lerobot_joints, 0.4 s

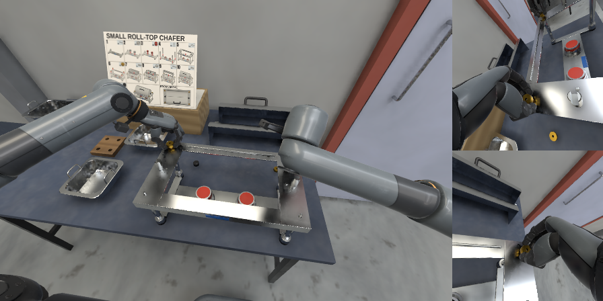R joints 48 56 -52 129 35 -107 99, 532 -156 193, 2 -1 -100, 85 -52 2, 16, tips 17 30 124, 25 62 125, 6 63 125, -14 43 56. L joints 32 76 -25 115 95 -65 -20, 543 250 187, -1 3 -100, -53 85 3, 20, tips 18 -28 122, 25 -62 123, 6 -67 123, -14 -43 57. Torso joints 626. Base. Camera 128 9 603, 70 8 -71, 12 -99 0
{"right_j1.pos": 48.5, "right_j2.pos": 55.8, "right_j3.pos": -52.5, "right_j4.pos": 128.9, "right_j5.pos": 35.5, "right_j6.pos": -107.4, "right_j7.pos": 99.0, "right_grip.pos": 17, "right_thumb_x.pos": 16.5, "right_thumb_y.pos": 30.4, "right_thumb_z.pos": 123.8, "right_index_x.pos": 24.9, "right_index_y.pos": 62.4, "right_index_z.pos": 124.6, "right_middle_x.pos": 5.6, "right_middle_y.pos": 63.4, "right_middle_z.pos": 124.6, "right_ring_x.pos": -13.5, "right_ring_y.pos": 42.7, "right_ring_z.pos": 56.5, "left_j1.pos": 31.7, "left_j2.pos": 76.5, "left_j3.pos": -25.4, "left_j4.pos": 114.6, "left_j5.pos": 95.2, "left_j6.pos": -65.0, "left_j7.pos": -20.3, "left_grip.pos": 21, "left_thumb_x.pos": 18.4, "left_thumb_y.pos": -27.8, "left_thumb_z.pos": 122.1, "left_index_x.pos": 24.9, "left_index_y.pos": -61.9, "left_index_z.pos": 122.5, "left_middle_x.pos": 5.6, "left_middle_y.pos": -67.0, "left_middle_z.pos": 123.0, "left_ring_x.pos": -13.6, "left_ring_y.pos": -43.0, "left_ring_z.pos": 56.8, "t1.pos": 626.4, "forward.pos": 0.0, "left.pos": 0.0, "turn_left.pos": 0.0}

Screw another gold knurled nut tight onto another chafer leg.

{"right_j1.pos": 48.5, "right_j2.pos": 55.7, "right_j3.pos": -52.5, "right_j4.pos": 128.6, "right_j5.pos": 35.5, "right_j6.pos": -107.5, "right_j7.pos": 99.1, "right_grip.pos": 1, "right_thumb_x.pos": 22.4, "right_thumb_y.pos": 55.4, "right_thumb_z.pos": 114.9, "right_index_x.pos": 23.9, "right_index_y.pos": 50.0, "right_index_z.pos": 120.5, "right_middle_x.pos": 5.6, "right_middle_y.pos": 49.1, "right_middle_z.pos": 118.1, "right_ring_x.pos": -13.4, "right_ring_y.pos": 42.8, "right_ring_z.pos": 56.4, "left_j1.pos": 27.0, "left_j2.pos": 80.5, "left_j3.pos": -30.1, "left_j4.pos": 127.6, "left_j5.pos": 61.2, "left_j6.pos": -61.3, "left_j7.pos": 37.1, "left_grip.pos": 17, "left_thumb_x.pos": 17.4, "left_thumb_y.pos": -33.0, "left_thumb_z.pos": 121.5, "left_index_x.pos": 25.0, "left_index_y.pos": -64.4, "left_index_z.pos": 123.7, "left_middle_x.pos": 5.6, "left_middle_y.pos": -65.8, "left_middle_z.pos": 123.3, "left_ring_x.pos": -13.3, "left_ring_y.pos": -40.4, "left_ring_z.pos": 62.7, "t1.pos": 625.8, "forward.pos": 0.0, "left.pos": 0.0, "turn_left.pos": 0.0}
